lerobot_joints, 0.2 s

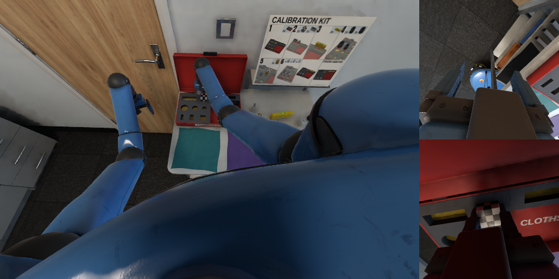R joints 0 41 54 -1 -95 24, 667 -219 58, 0 -1 -100, -40 -92 1, 39. L joints -7 36 74 0 -110 7, 632 148 116, 0 0 -100, 0 -100 0, 94. Torso joints 672. Base. Head -22 66. Camera 86 -22 775, 38 -15 -91, -37 -93 0
{"right_j1.pos": 0.1, "right_j2.pos": 41.2, "right_j3.pos": 54.3, "right_j4.pos": -0.5, "right_j5.pos": -95.4, "right_j6.pos": 23.5, "right_grip.pos": 42, "left_j1.pos": -7.0, "left_j2.pos": 36.3, "left_j3.pos": 73.6, "left_j4.pos": 0.0, "left_j5.pos": -109.9, "left_j6.pos": 7.1, "left_grip.pos": 100, "t1.pos": 672.1, "forward.pos": 0.0, "left.pos": 0.0, "turn_left.pos": 0.0, "pan.pos": -22.0, "tilt.pos": 66.0}

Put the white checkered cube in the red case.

{"right_j1.pos": 0.1, "right_j2.pos": 41.2, "right_j3.pos": 53.7, "right_j4.pos": -0.5, "right_j5.pos": -94.7, "right_j6.pos": 23.5, "right_grip.pos": 33, "left_j1.pos": -7.0, "left_j2.pos": 36.3, "left_j3.pos": 73.6, "left_j4.pos": 0.0, "left_j5.pos": -109.9, "left_j6.pos": 7.1, "left_grip.pos": 100, "t1.pos": 672.2, "forward.pos": -0.1, "left.pos": -0.1, "turn_left.pos": 0.0, "pan.pos": -22.0, "tilt.pos": 66.0}
